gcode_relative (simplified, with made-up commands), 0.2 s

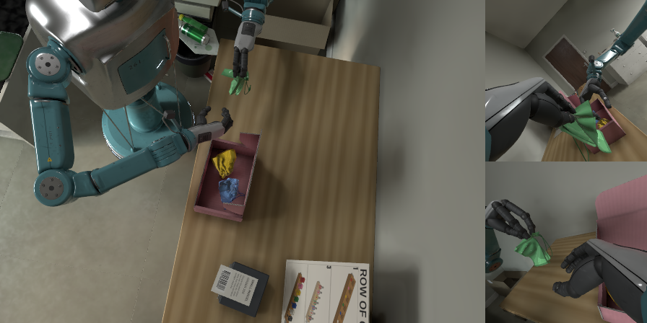R 450 8 962, -46 75 -47, 86 52 0, 32, tips 15 23 125, 21 70 125, 4 70 126. L 443 108 1048, 30 -50 -81, -42 70 -58, 0, tips 12 -39 125, 21 -48 125, 2 -49 124. Base. Camera 751 -344 1919, -14 28 -95, 76 64 8

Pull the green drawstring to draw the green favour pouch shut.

T1 G91 G1 X0.0 Y0.0 Z0.0 A0.0 B0.0 C0.0 S31.9
T2 G91 G1 X0.0 Y0.0 Z0.0 A0.0 B0.0 C0.0 S0.2
